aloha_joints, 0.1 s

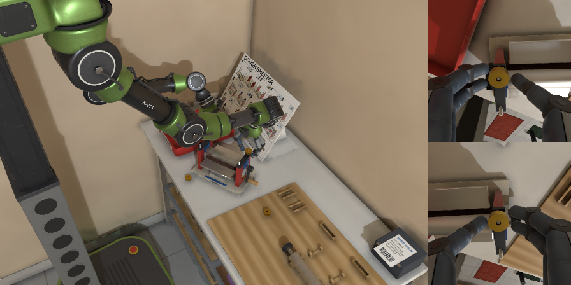R joints -1 31 50 35 -99 63, 606 -155 151, 0 -1 -100, 46 -89 1, 30, tips 0 -25 145, 12 21 146, -12 22 146. L joints -20 12 79 33 -68 120, 531 4 151, -1 2 -100, 30 -96 -2, 30, tips 0 24 145, 12 -22 146, -12 -24 146. Torso joints 830. Base. Camera -94 -996 1223, 39 61 -69, 84 -55 0
[-0.344, 0.202, 1.376, 0.569, -1.189, 2.103, 0.24, 0.000, 0.024, 0.145, 0.012, -0.022, 0.146, -0.012, -0.024, 0.146, -0.011, 0.534, 0.875, 0.610, -1.729, 1.105, 0.24, 0.000, -0.025, 0.145, 0.012, 0.021, 0.146, -0.012, 0.022, 0.146, 0.830, 0.000, 0.000, 0.000]

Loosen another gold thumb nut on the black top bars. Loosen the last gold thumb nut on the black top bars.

[-0.309, 0.327, 1.201, 0.694, -1.562, 1.516, 0.29, 0.000, 0.028, 0.145, 0.012, -0.026, 0.147, -0.012, -0.026, 0.146, 0.004, 0.372, 1.135, 0.693, -1.412, 1.656, 0.30, 0.000, -0.028, 0.145, 0.012, 0.026, 0.147, -0.012, 0.026, 0.146, 0.831, 0.000, 0.000, 0.000]
